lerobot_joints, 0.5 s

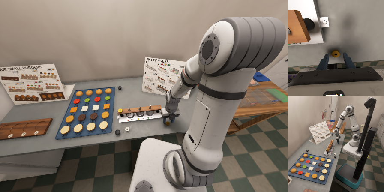R joints -17 20 143 -3 31 -3, 314 72 35, -22 -9 -97, 38 -93 0, 48. Torso joints 539. Base. Head 15 52. Camera -3 169 684, 60 16 -78, 25 -97 0
{"j1.pos": -16.9, "j2.pos": 19.7, "j3.pos": 142.9, "j4.pos": -2.6, "j5.pos": 31.3, "j6.pos": -2.7, "grip.pos": 43, "t1.pos": 539.5, "forward.pos": 0.0, "left.pos": 0.0, "turn_left.pos": 0.0, "pan.pos": 14.5, "tilt.pos": 51.5}

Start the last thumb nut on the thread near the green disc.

{"j1.pos": -17.0, "j2.pos": 23.3, "j3.pos": 143.2, "j4.pos": -2.9, "j5.pos": 27.3, "j6.pos": -2.3, "grip.pos": 43, "t1.pos": 539.5, "forward.pos": 0.1, "left.pos": 0.0, "turn_left.pos": 0.0, "pan.pos": 14.5, "tilt.pos": 51.5}
